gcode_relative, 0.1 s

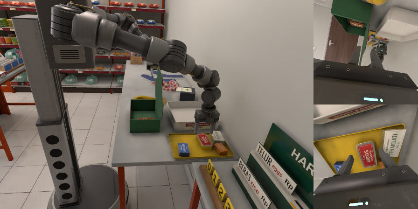R 649 -292 67, 0 0 -100, 100 -10 0, 75. L 498 168 215, -13 -86 -49, 99 -15 0, 30. Base. Camera 181 -997 635, 25 85 -47, 97 -25 5

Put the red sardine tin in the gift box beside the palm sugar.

T1 G91 G1 X-0.3 Y-0.4 Z-10.8
